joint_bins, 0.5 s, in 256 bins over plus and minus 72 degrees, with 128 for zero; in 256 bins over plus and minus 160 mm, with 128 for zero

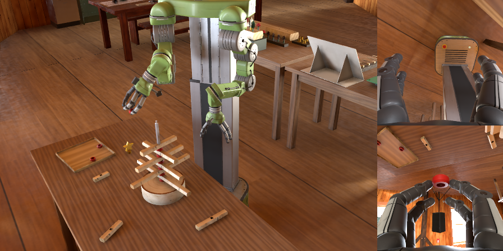R joints -30 29 51 50 79 146 85, 637 -62 394, 44 -47 -76, 73 69 -1, 26, tips 18 -19 147, 18 23 147, -18 17 146, -18 -18 146. L joints -8 -52 41 118 129 137 -133, 252 173 90, 0 0 -100, 0 -100 0, 126, tips 18 74 147, 18 -74 147, -18 -74 147, -18 74 147. Torso joints 736. Base. Camera 1846 910 1131, -76 -43 -48, -46 89 -6

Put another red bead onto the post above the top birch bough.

114 173 89 105 135 119 156 46 128 128 128 128 128 128 128 128 128 128 128 128 128 128 128 128 128 128 128 255 128 128 128 128 128 128 128 128 128 128 128 128 128 128 128 128
